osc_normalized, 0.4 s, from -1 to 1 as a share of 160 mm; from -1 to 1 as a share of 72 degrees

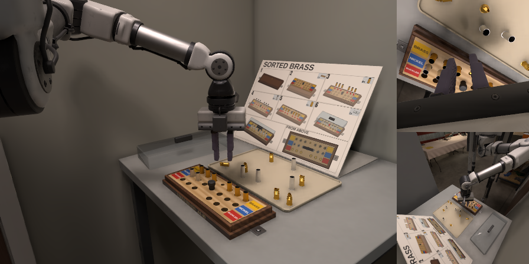R 682 -57 77, 0 0 -100, 34 -94 0, 22. Base. Camera 73 -390 374, 79 52 -32, 53 -84 -6

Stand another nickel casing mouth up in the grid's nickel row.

[0.214, -0.161, -0.115, -0.006, -0.002, 0.000, 0.60, 0.000, 0.000, 0.000]
